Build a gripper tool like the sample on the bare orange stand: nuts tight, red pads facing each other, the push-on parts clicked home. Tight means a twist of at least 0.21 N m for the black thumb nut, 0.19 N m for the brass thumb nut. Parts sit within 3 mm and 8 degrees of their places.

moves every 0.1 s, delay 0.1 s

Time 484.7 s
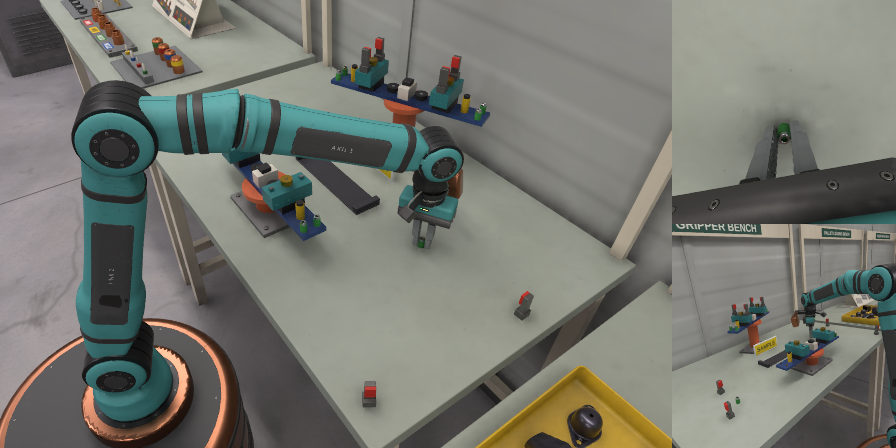C542 R546695448500600500410500543014

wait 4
R499498501
hold
hold
R498490500
R497480501
R491462505
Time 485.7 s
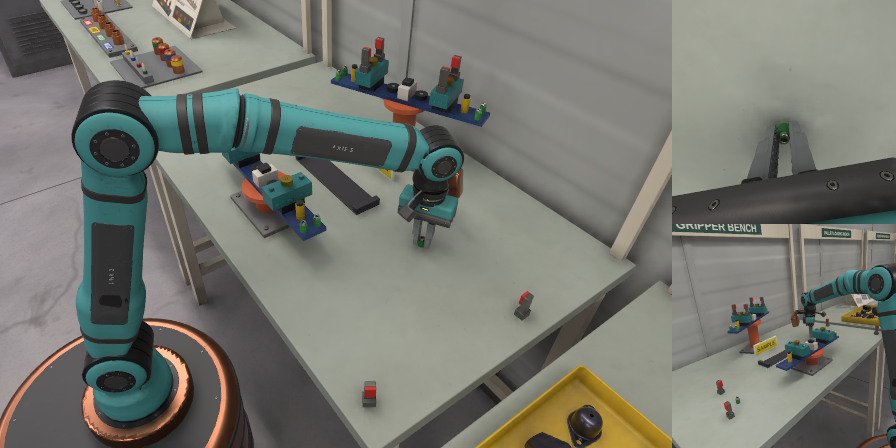C542 R546694449500600500410500543014

R483448511
R470442519
R460442526
R450449532
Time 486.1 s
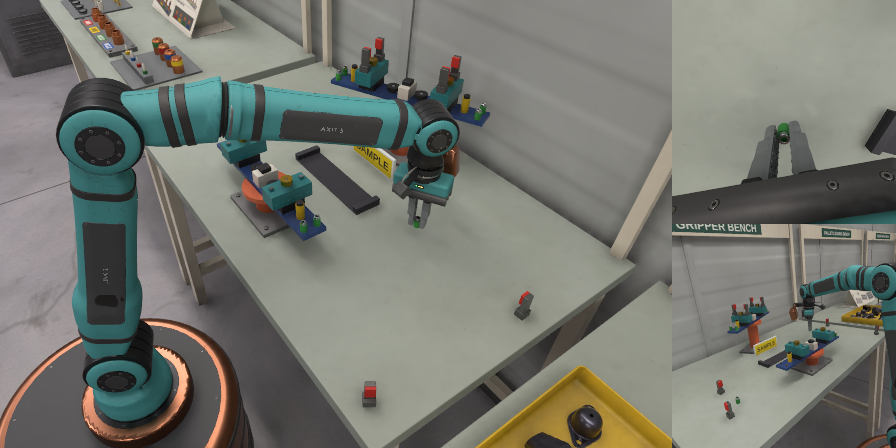C542 R541680452500600500410500543014

R444456537
R440463539
R437467541
R435472542
